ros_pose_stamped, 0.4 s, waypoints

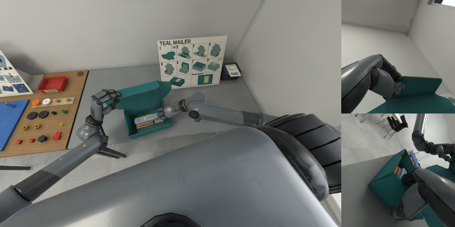R 400 -105 850, 40 15 -90, -2 99 15, 43, tips 17 17 123, 26 76 125, 6 77 125, -15 77 121. L 470 97 1046, 45 -89 -8, -16 1 -99, 0, tips 21 -40 122, 24 -54 125, 6 -51 125, -13 -48 121. Base. Head -20 63. Camera 109 -22 1458, 43 -16 -89, -34 -94 0
right_pose: {position: {x: 0.4001, y: -0.1049, z: 0.8503}, orientation: {x: 0.004, y: 0.975, z: 0.078, w: 0.207}}
right_gripper: {position: 0.0426}
right_thumb: {thumb_x: 0.0171, thumb_y: 0.0173, thumb_z: 0.1233}
right_index: {index_x: 0.0262, index_y: 0.0763, index_z: 0.1247}
right_middle: {middle_x: 0.0056, middle_y: 0.0766, middle_z: 0.1249}
right_ring: {ring_x: -0.0153, ring_y: 0.0769, ring_z: 0.1208}
left_pose: {position: {x: 0.4695, y: 0.0968, z: 1.0463}, orientation: {x: -0.220, y: 0.703, z: -0.667, w: 0.113}}
left_gripper: {position: 0.0000}
left_thumb: {thumb_x: 0.0207, thumb_y: -0.0404, thumb_z: 0.1220}
left_index: {index_x: 0.0241, index_y: -0.0541, index_z: 0.1253}
left_middle: {middle_x: 0.0056, middle_y: -0.0512, middle_z: 0.1245}
left_ring: {ring_x: -0.0127, ring_y: -0.0482, ring_z: 0.1209}
base: {forward: 0.0000, left: 0.0000, turn_left: 0.000}
head: {pan: -0.349, tilt: 1.099}

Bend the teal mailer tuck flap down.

right_pose: {position: {x: 0.4062, y: -0.1171, z: 0.9132}, orientation: {x: 0.084, y: 0.977, z: 0.100, w: 0.166}}
right_gripper: {position: 0.0465}
right_thumb: {thumb_x: 0.0171, thumb_y: 0.0149, thumb_z: 0.1233}
right_index: {index_x: 0.0262, index_y: 0.0779, index_z: 0.1247}
right_middle: {middle_x: 0.0056, middle_y: 0.0782, middle_z: 0.1249}
right_ring: {ring_x: -0.0152, ring_y: 0.0785, ring_z: 0.1208}
left_pose: {position: {x: 0.4692, y: 0.0966, z: 1.0434}, orientation: {x: -0.223, y: 0.704, z: -0.666, w: 0.107}}
left_thumb: {thumb_x: 0.0252, thumb_y: -0.0704, thumb_z: 0.1051}
left_index: {index_x: 0.0221, index_y: -0.0351, index_z: 0.1163}
left_middle: {middle_x: 0.0056, middle_y: -0.0411, middle_z: 0.1185}
left_ring: {ring_x: -0.0117, ring_y: -0.0404, ring_z: 0.1170}
